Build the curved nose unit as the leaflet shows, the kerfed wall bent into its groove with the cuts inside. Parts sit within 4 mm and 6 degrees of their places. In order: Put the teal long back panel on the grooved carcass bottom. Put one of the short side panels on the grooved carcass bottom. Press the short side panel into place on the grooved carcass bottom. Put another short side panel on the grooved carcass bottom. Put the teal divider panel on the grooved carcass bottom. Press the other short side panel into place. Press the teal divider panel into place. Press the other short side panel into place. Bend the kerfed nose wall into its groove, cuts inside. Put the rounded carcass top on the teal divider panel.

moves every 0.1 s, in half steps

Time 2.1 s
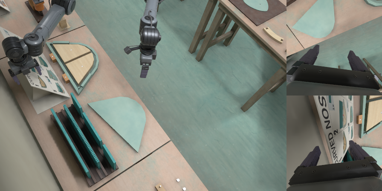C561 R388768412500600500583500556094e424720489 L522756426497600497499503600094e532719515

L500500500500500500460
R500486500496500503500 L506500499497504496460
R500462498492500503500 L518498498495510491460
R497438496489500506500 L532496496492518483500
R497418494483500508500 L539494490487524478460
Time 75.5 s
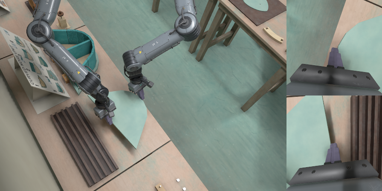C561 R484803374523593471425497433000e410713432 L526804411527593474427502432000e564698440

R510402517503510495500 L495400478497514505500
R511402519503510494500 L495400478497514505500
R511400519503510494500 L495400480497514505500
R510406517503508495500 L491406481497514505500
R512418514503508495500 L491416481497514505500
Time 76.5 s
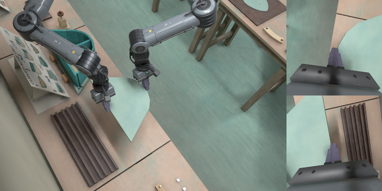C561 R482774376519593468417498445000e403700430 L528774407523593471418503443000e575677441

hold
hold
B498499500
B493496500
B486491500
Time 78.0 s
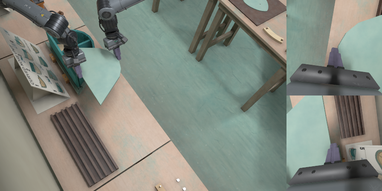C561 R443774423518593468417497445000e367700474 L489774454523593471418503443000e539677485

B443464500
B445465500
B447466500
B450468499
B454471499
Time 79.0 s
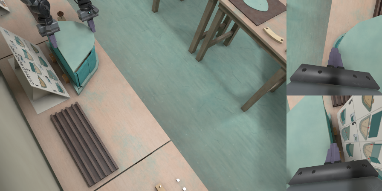C561 R408774466518593468417497445000e330700518 L454774496523593471417503444000e502677529

B493496500
hold
hold
hold
hold
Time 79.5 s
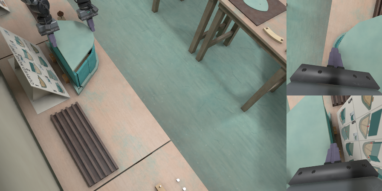C561 R407774466518593468416497445000e329700519 L454774497523593471417503444000e501677530

hold
hold
R517500508 L485500492
R521520507 L487520492497500505500
R523536509 L489538493
R523538509501494494500 L489540493
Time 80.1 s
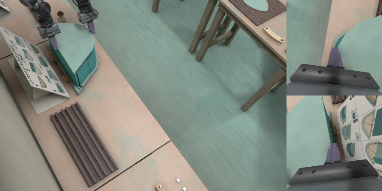C561 R408780466518593468417497445000e330703520 L454780497524593471418503443000e500680530

R523532507 L487532492495500507500
R521522507 L485522492
R519514509 L485514492
R519512509 L485512492497502505500
R519510509503498495500 L484508490
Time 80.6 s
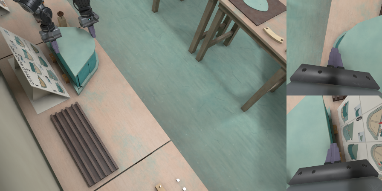C561 R408786466518593468417497444000e331706521 L454787497523593470418502443000e500685530

L485502492
R520500511
hold
hold
R504498501 L499498504
R491494491 L514494512
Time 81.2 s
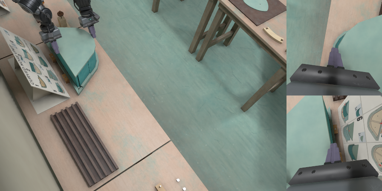C561 R408787465520593469418498443000e331706521 L455787497522593469418500443000e500685530

R479472483 L525472517e529460506
R473446480500500498540 L527448518500500502540e525438507
R475424483500500498540 L524426513500500500540e522418511
R480418489502500500540 L520416513500500500540e516414514
R484424490500500500540 L516422512500500500540e512422516
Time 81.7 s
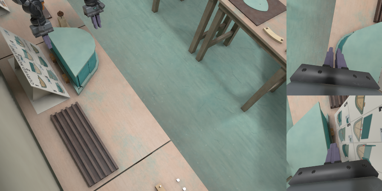C561 R402769461521593469418500443000e325699520 L461769502521593468418499443019e507668533

R491438491500500500540 L511438509502500500540e504432516
R494468497502500500540 L507468505502500500540e499456510
R498490498500500502540 L504490499500500500540e494484503
R498500500500500502540 L500500500500500500539e500500500
R500500500500500500540
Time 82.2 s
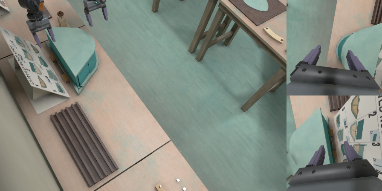C561 R401763460521593469418500443069e325695520 L462763502521593469418499443091e508659536

R500500498500500500532 L500500500
hold
hold
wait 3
R502500500 L502500498
hold
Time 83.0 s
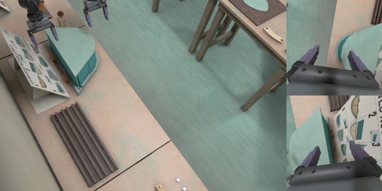C561 R401763460521593469418500443094e325695520 L463763502521593469418499443094e508659536

hold
hold
hold
hold
hold
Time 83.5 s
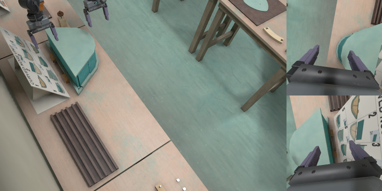C561 R401763460521593469418500443094e325695520 L463763502521593469418499443094e508659536

hold
hold
hold
hold
hold
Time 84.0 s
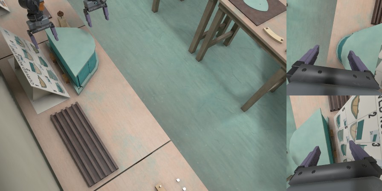C561 R401763460521593469418500443094e325695520 L463763502521593469418499443094e508659536

done
